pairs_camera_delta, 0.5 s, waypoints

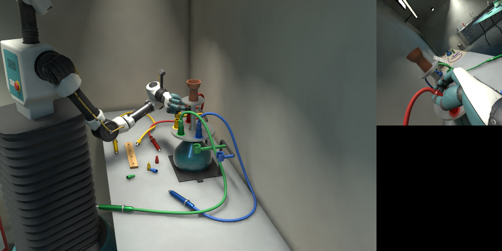R 1 -91 1654, 95 27 -17, -26 35 -90, 11, tips 17 33 125, 23 58 127, 4 59 126, -10 43 56, -22 42 51. Base. Camera 922, 1 -90 -44

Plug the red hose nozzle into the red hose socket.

position x=+5 y=+5 z=-3 rotation rx=-5.3 ry=-1.4 rz=+0.9 grip=-11 thumb thumb_x=+2 thumb_y=+29 thumb_z=-12 index index_x=-3 index_y=-17 index_z=-7 middle middle_x=+1 middle_y=-15 middle_z=-7 ring ring_x=+0 ring_y=+0 ring_z=+0 little little_x=+1 little_y=+0 little_z=+0 | base forward=+0 left=+0 turn_left=+0.0
